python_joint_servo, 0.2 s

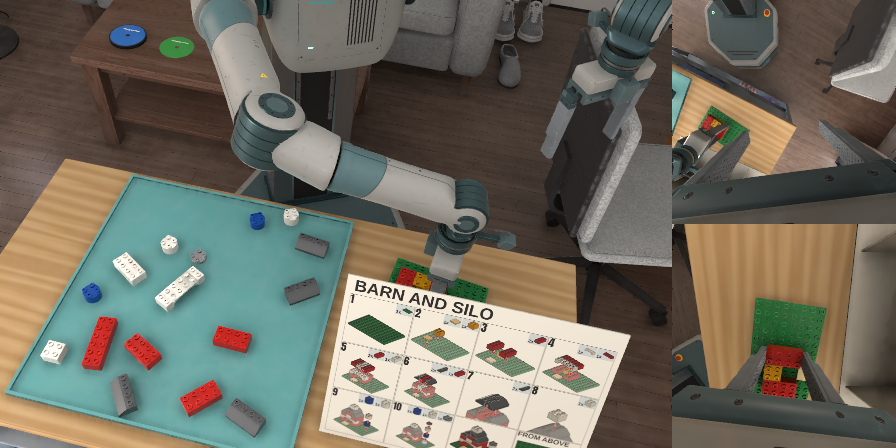R joints 93 3 -107 73 -82 74 15, 652 67 30, 1 0 -100, 81 -59 0, 63. L joints 114 55 -93 106 108 -102 61, 548 330 288, 0 0 -100, -15 99 0, 128. Torso joints 615. Base. Camera 1213 -349 1064, -58 20 -79, 26 96 6
right.servo_j([1.631, 0.046, -1.876, 1.279, -1.429, 1.293, 0.265])
right.gripper.move(0.063)
left.servo_j([1.993, 0.955, -1.628, 1.852, 1.882, -1.777, 1.073])
left.gripper.move(0.128)
torso.move(0.615)
base.move(0.000, 0.000, 0.000)

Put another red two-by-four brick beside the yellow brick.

right.servo_j([1.616, 0.042, -1.882, 1.269, -1.438, 1.282, 0.260])
right.gripper.move(0.052)
left.servo_j([1.991, 0.953, -1.629, 1.848, 1.881, -1.777, 1.071])
